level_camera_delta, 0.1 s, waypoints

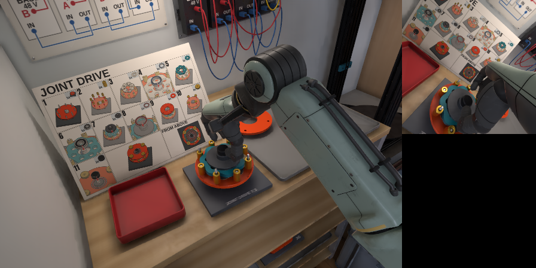R 6 396 444, -2 100 3, -49 -3 87, 27, tips 22 25 129, 22 88 130, 8 53 90, -14 48 80. Base. Camera 504, -7 62 78, 99 11 0

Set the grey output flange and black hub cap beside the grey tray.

R500515500500500499501t500499500i500500500m500500500r500500500 B500500500
